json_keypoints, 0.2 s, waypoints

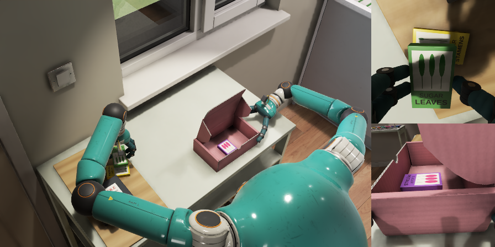R 463 -249 45, -11 95 -30, 99 11 0, 126, tips 0 -76 144, 12 75 145, -12 74 146. L 588 243 79, 10 1 -100, 34 94 4, 46, tips 0 30 145, 12 -34 146, -12 -32 147. Base. Camera -262 546 1242, 54 -38 -75, -55 -83 2
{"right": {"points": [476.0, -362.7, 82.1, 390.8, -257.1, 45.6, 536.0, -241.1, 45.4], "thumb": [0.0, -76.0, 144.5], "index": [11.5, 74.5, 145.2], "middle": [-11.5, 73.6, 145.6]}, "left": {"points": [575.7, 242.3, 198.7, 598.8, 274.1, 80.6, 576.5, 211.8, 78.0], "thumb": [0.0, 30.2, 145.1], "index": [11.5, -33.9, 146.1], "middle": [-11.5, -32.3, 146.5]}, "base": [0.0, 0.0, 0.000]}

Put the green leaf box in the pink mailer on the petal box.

{"right": {"points": [476.0, -362.6, 82.0, 394.7, -256.6, 45.5, 532.1, -241.5, 45.3], "thumb": [0.0, -51.5, 151.3], "index": [11.5, 58.8, 150.3], "middle": [-11.5, 55.2, 150.7]}, "left": {"points": [542.5, 203.7, 203.6, 562.4, 229.0, 85.1, 548.4, 179.4, 83.4], "thumb": [0.0, 22.4, 143.3], "index": [11.5, -30.1, 145.6], "middle": [-11.5, -21.6, 144.5]}}
